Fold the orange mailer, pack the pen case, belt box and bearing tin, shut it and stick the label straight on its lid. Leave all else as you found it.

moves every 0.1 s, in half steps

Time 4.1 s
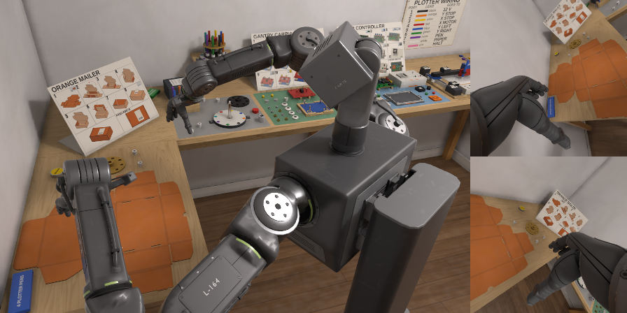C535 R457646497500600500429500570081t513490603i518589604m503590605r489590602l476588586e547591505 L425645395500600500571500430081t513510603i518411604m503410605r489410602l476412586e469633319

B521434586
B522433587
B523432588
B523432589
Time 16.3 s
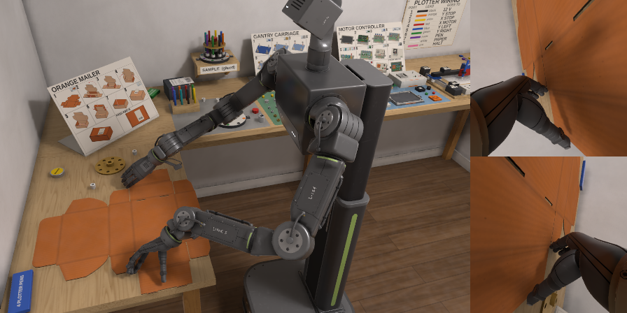C535 R411725534451574546441511420081t513490603i516590604m503590605r489590602l476588586e493682588 L441725425482574435592489462081t513510603i517411604m503410605r489410602l476412586e536680415

R571502520i504498501 L572502516i503501500
R569502519i504498501 L570502517
R568502517 L568502515i504502501
R564502516i505498501 L566502515e540496481
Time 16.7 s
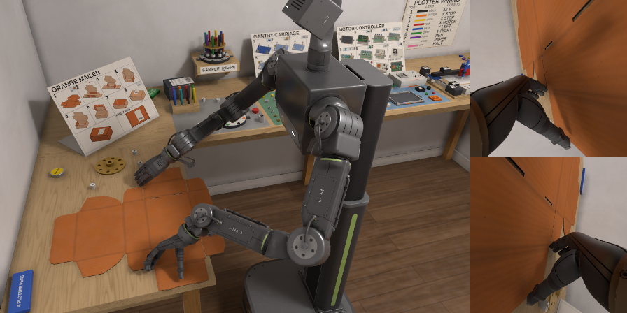C535 R422725537451574546441510420081t513490603i517590604m503590605r489590602l476588586e500683595 L452725428482574435592489462081t513510603i517409603m503410605r489410602l476412586e545681411

R562502516503498497500 L563502514e535494482
R558502515 L558502515i504504502
R552504513i504497501 L552504513
R544504513 L547504512i503504502
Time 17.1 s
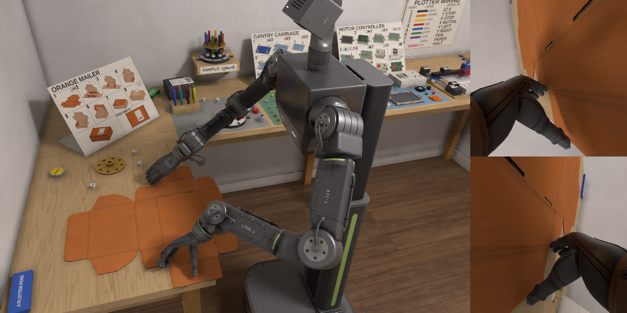C535 R431725539451574546441511420081t513490603i517591603m503590605r489590602l476588586e505684600 L461725430482574435592489462081t513510603i517410604m503410605r489410602l476412586e552680409

R531504508i504496502 L531504508
L517502504i503505502
R505504503502500499500i505494502
hold
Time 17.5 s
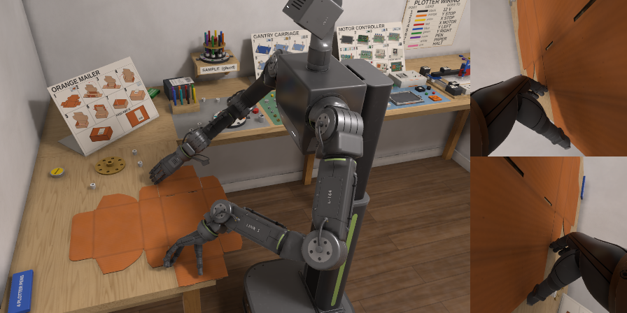C535 R434725540451574546441511420081t513490603i518590604m503590605r489590602l476588586e507684602 L464725431482574435592489462081t513510603i517411604m503410605r489410602l476412586e554680408

Li504504501
hold
hold
R497486505 L500484498
